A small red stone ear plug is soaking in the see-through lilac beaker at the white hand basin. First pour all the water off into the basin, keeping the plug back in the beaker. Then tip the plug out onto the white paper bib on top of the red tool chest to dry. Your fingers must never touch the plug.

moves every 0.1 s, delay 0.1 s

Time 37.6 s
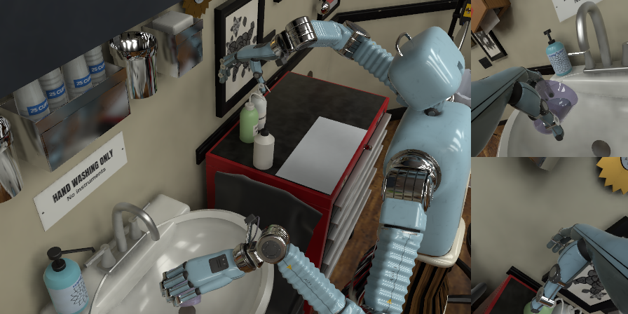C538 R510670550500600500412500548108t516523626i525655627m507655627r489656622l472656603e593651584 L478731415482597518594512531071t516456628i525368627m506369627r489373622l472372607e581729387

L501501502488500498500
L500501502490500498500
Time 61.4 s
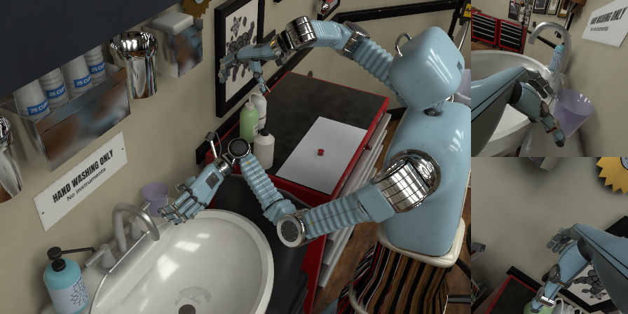C538 R510670550500600500412500548108t516523626i525655627m507655627r489656622l472656603e593651584 L460733492420556523527500596093t516465627i525356627m506356627r489356622l472353607e549733464

L527474492500506500500e512512489
L526473493500506500500e509509489
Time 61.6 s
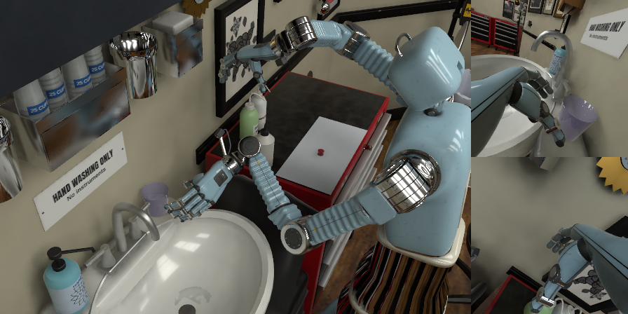C538 R510670550500600500412500548108t516523626i525655627m507655627r489656622l472656603e593651584 L466728490422556527532500595093t516465627i525356627m506356627r489356622l472353607e551736461

L524475494499506500500e507507492
L518481495499505500500e509507498
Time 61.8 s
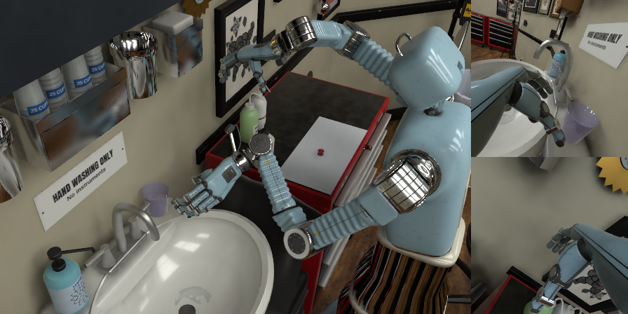C538 R510670550500600500412500548108t516523626i525655627m507655627r489656622l472656603e593651584 L472722489423556531537500593093t516465627i525356627m506356627r489356622l472353607e553738459

L511488497500503500500e509505503
L506494499e506503503
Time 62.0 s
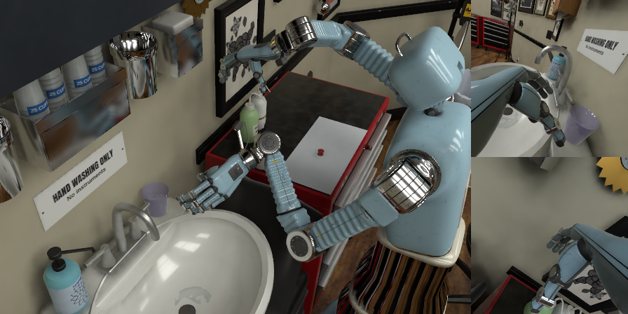C538 R510670550500600500412500548108t516523626i525655627m507655627r489656622l472656603e593651584 L475718488424556533540500592093t516465627i525356627m506356627r489356622l472353607e555739458

L502498500500500501500
hold
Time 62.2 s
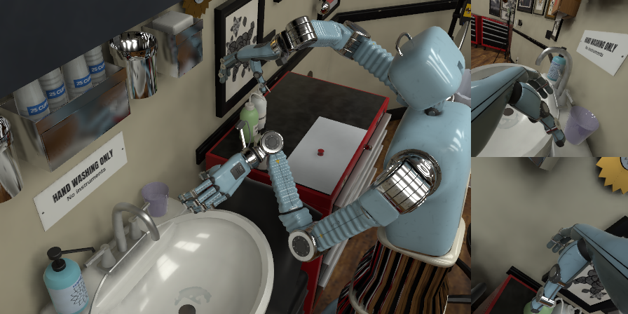C538 R510670550500600500412500548108t516523626i525655627m507655627r489656622l472656603e593651584 L476717488424556534540500591093t516465627i525356627m506356627r489356622l472353607e557740459

hold
hold
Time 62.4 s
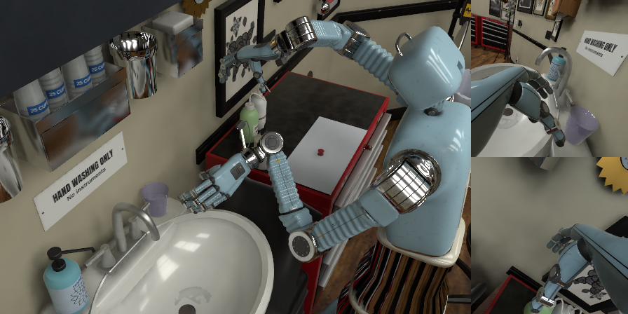C538 R510670550500600500412500548108t516523626i525655627m507655627r489656622l472656603e593651584 L476718488424556534540500591093t516465627i525356627m506356627r489356622l472353607e557740459

hold
hold
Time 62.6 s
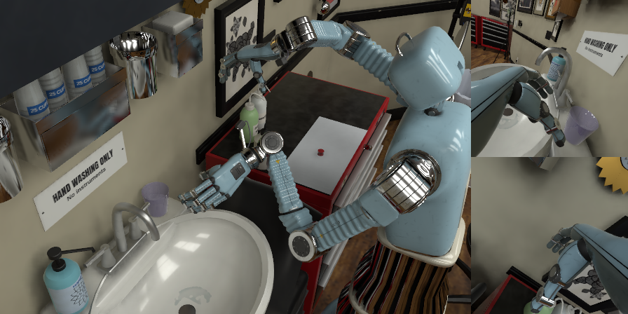C538 R510670550500600500412500548108t516523626i525655627m507655627r489656622l472656603e593651584 L476718488424556533540500591093t516465627i525356627m506356627r489356622l472353607e557740459

hold
hold
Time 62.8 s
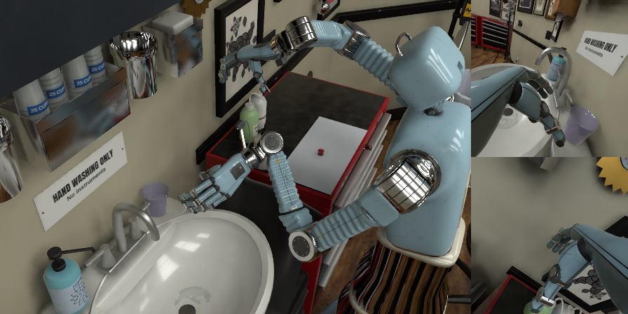C538 R510670550500600500412500548108t516523626i525655627m507655627r489656622l472656603e593651584 L476718488424556533540500591093t516465627i525356627m506356627r489356622l472353607e557740459

hold
hold
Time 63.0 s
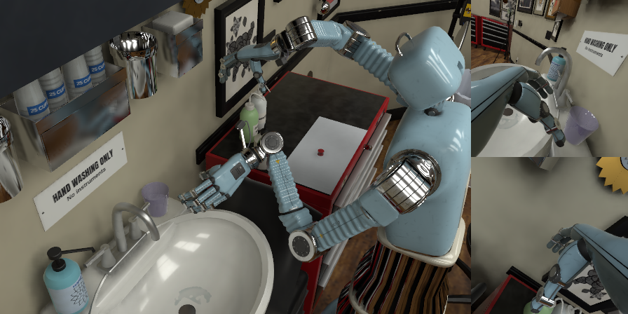C538 R510670550500600500412500548108t516523626i525655627m507655627r489656622l472656603e593651584 L476718488424556533540500591093t516465627i525356627m506356627r489356622l472353607e557740459

hold
hold
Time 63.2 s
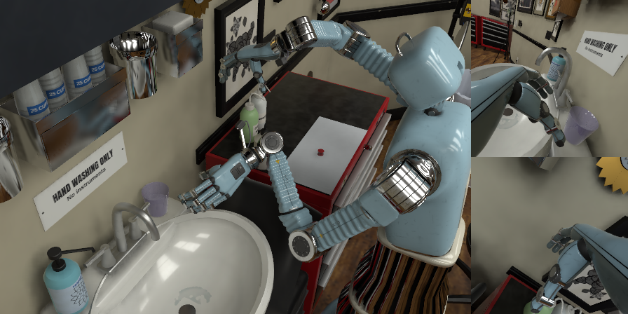C538 R510670550500600500412500548108t516523626i525655627m507655627r489656622l472656603e593651584 L476718488424556533540500591093t516465627i525356627m506356627r489356622l472353607e557740459

hold
hold
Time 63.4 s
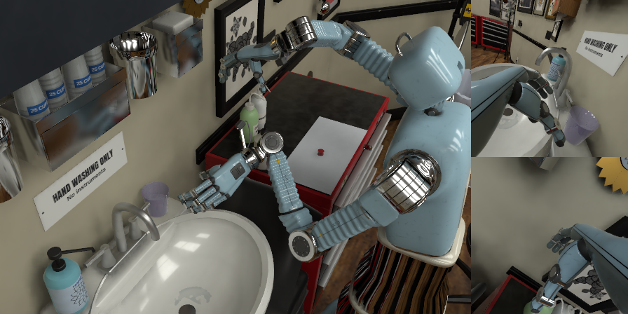C538 R510670550500600500412500548108t516523626i525655627m507655627r489656622l472656603e593651584 L476718488424556533540500591093t516465627i525356627m506356627r489356622l472353607e557740459

hold
hold
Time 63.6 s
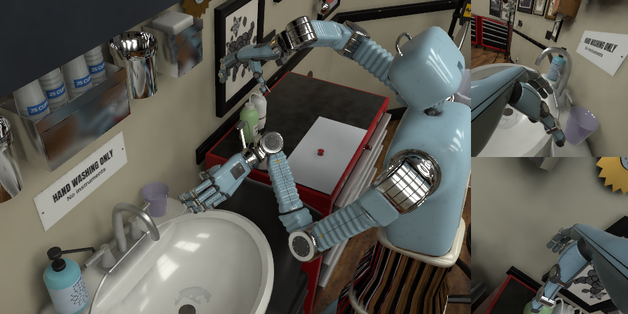C538 R510670550500600500412500548108t516523626i525655627m507655627r489656622l472656603e593651584 L476718488424556533540500591093t516465627i525356627m506356627r489356622l472353607e557740459

done
